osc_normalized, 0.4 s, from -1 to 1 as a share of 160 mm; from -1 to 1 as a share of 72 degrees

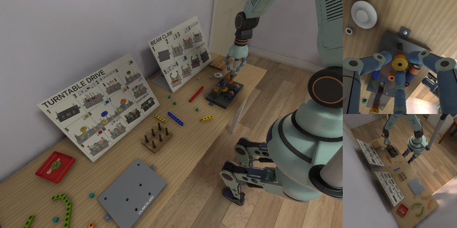R 333 -209 820, 1 0 -100, -99 16 -1, 31, tips 0 -24 147, 20 12 146, -20 12 147. Base. Camera 108 572 1355, 44 -48 -76, -79 -62 -6

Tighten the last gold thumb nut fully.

[0.000, 0.000, 0.000, -0.005, 0.004, 0.653, 0.54, 0.000, 0.007, 0.000, 0.000, 0.000, 0.000, 0.000, 0.000, 0.000, 0.000, 0.000, 0.000]
